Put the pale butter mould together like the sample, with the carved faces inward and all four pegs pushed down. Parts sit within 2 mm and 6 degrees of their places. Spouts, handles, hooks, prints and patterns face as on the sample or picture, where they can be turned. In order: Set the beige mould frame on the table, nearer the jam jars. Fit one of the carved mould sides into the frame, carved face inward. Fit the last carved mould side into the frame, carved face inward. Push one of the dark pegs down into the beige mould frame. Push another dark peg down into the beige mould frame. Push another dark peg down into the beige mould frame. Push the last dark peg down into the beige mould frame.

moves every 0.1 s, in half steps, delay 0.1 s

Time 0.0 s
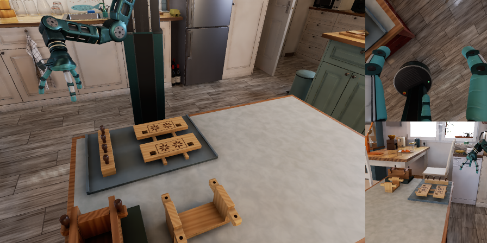C535 R384599441490599486429502570148t500416653i573542653m427542653e424553507

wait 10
B503500504
B510500515
B519501531
R504502494 B528501548
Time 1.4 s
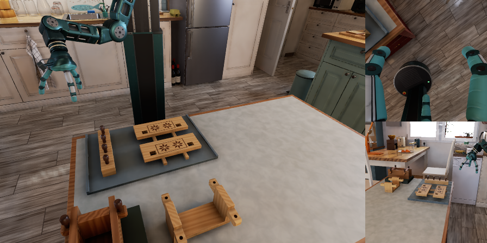C535 R385599439490598486428503569148t500416653i573542653m427542653e425553505

B537502559
B543503568
B546503575
R504500500 B547503576
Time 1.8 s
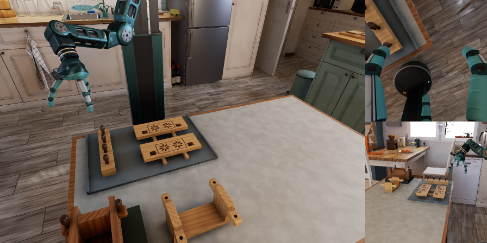C535 R408599417492599485418503557148t500416653i573542653m427542653e437553488

B547503574
B544503569
B538502561
B530502549
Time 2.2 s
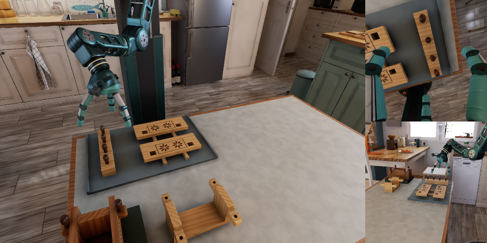C535 R445599393496599484407502538148t500416653i573542653m427542653e457553469

R496498502 B521501535
R494496505 B512501519
hold
R493498504
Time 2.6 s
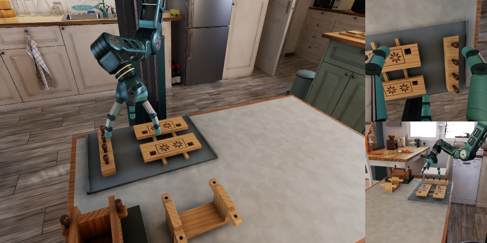C535 R465599384497599483404502527148t500416653i573542653m427542653e468553461

hold
hold
hold
hold
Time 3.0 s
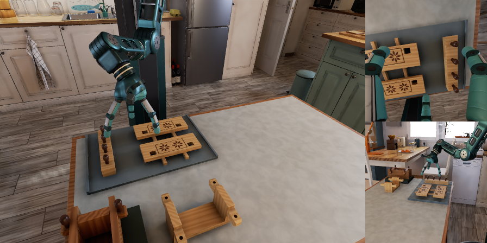C535 R464599384498599483404502528148t500416653i573542653m427542653e468553461

hold
hold
hold
R504500495497492504500t500505500i495497500m505497500 B500500500
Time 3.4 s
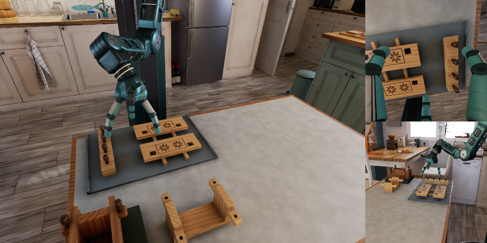C535 R464599384497599483404502527148t500416653i573542653m427542653e468553461

R510498493496482509500t500511500i491495500m509495500
R516498487494472514500t500512500i490494500m510494500
R520496483492462520500t500510500i491495500m509495500
R528494476487446527500t500506500i491495500m509495500
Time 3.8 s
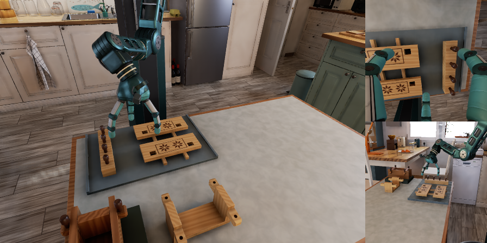C535 R466599383494598480401497517133t500426653i565537653m435537653e469553460

R535492471483432533500t500505500i491495500m509495500
R539492466483422538500t500505500i491495500m509495500
R543492465484418540500t500506500i491495500m509495500
R544490464484418540500t500507500i490494500m510494500
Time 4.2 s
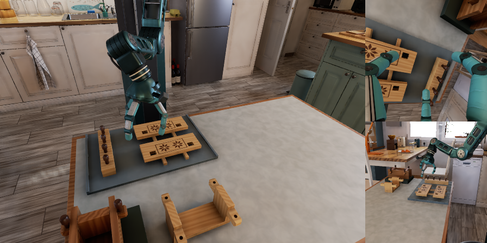C535 R472597377485592465407475474112t500433653i554531653m446531653e473551457

R544488464484416540500t500508500i490494500m510494500
R543488465485416541500t500508500i490494500m510494500
R543488466488416542500t500508500i490494496m510494496
R544486464488418542500t500508500i490494491m510494491
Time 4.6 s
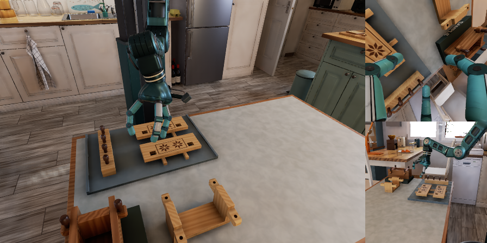C535 R481595369487583446447448433088t500442653i543525653m457525653e479550453

R544486464489418544500t500508499i496498496m504498496
R543486465490418546500t500510498i496498494m504498494
R543484465491418548500t500512493
R543484466491420548500t500507497i496498499m504498499
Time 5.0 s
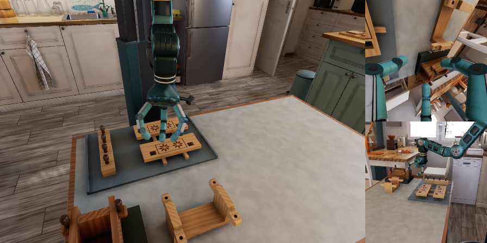C535 R490592361497576435510435425068t500452652i535520647m465520647e485547450

R543482466489420548500t500512499i486492493m514492493
R543482466490420550500t500502497i500500499m500500499
R544482468488422551500t500505498i495497498m505497498
R543482469486422552500t500511494i490495496m510494496
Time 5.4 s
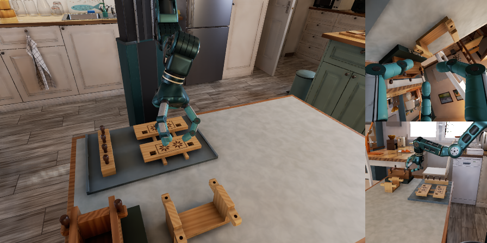C535 R499588354511572432568445452045t500465649i525514641m475514641e491546449

R543480469486424552500t500498497i505503501m495503501
R543480469484424553500t500496498
R544478468483426554500
R544478468482426557500
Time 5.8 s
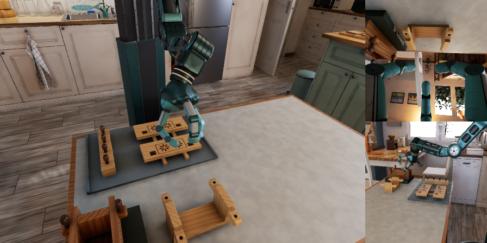C535 R508584347522572434597474504048t500466644i527516642m473516642e494545449

R544478468482426557500
R545478470479428556500
R545478470476430555500
R544478471475434556500
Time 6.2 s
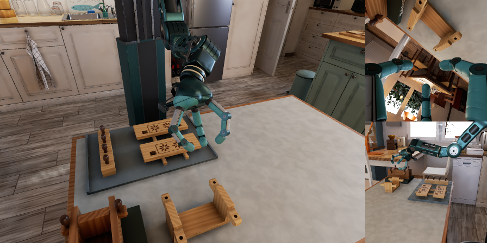C535 R518580341527573437583515553058t500463644i532519643m468519643e496545449

R541480475474440554500
R533484481475452544500
R526488485481462532500
R517492489485474523500
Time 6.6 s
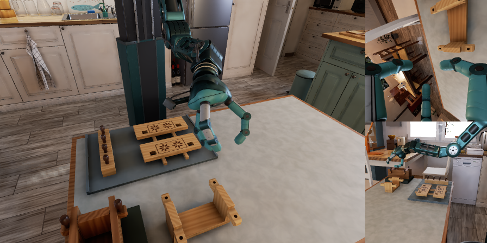C535 R526576336526572436542551575058t500463644i532519643m468519643e497544448

R512492492490482516500
R507498496495490507500
hold
R500500500
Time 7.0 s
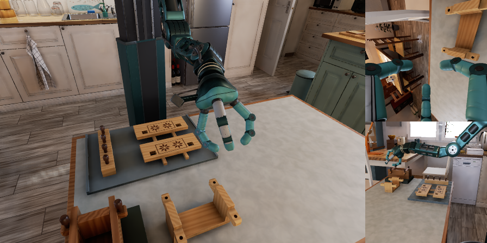C535 R529575334526571434524561576058t500463644i532519643m468519643e497543447

hold
hold
R500508500e500508500
R500520500e500520500
R500536500e500534500
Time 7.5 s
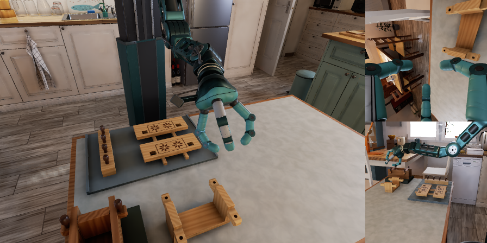C535 R529575334527570434524561575058t500463644i532519643m468519643e497544447

R500546500e500542500
R500554500e502544499
R500550500e502544499
R500548500e502544499
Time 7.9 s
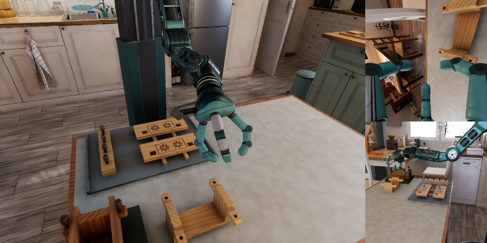C535 R529584334527570434524561575058t500463644i532519643m468519643e497552447

R500542500e502544499
R500542500e502544499
R500542500e502544499
R500544500e502544499
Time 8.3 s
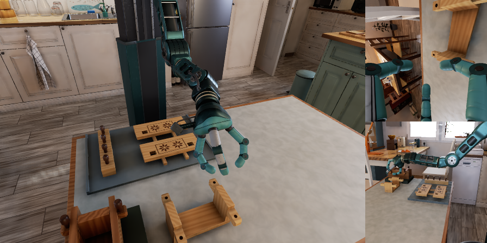C535 R529594334527570434524561575058t500463644i532519643m468519643e497561447

R501544502e502544499
R501542502e502544499
R500538500e502542499
R500530500e502542499
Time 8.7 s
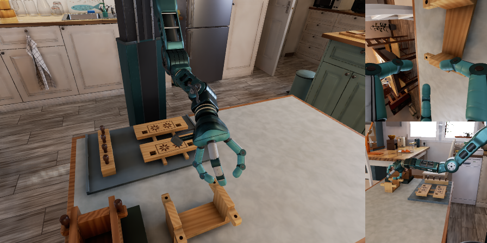C535 R529603334527570434524561575058t500463644i532519643m468519643e497570448

R500516500e502528499
hold
hold
hold
